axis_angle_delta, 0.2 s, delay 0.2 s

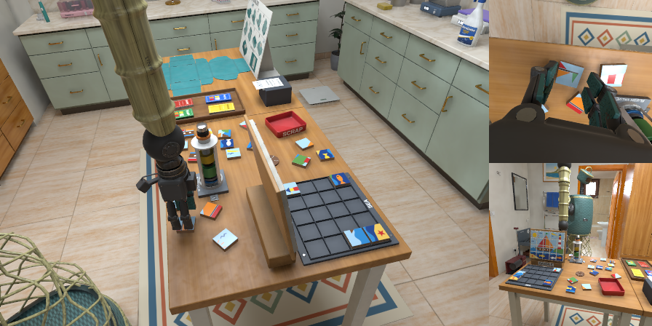R 495 -374 45, 0 0 -100, 71 71 0, 55. Base. Camera 238 -891 653, 53 57 -63, 70 -71 -6

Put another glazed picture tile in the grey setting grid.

position: -0.2 -0.1 -0.4
base: 0.0 0.0 0.0
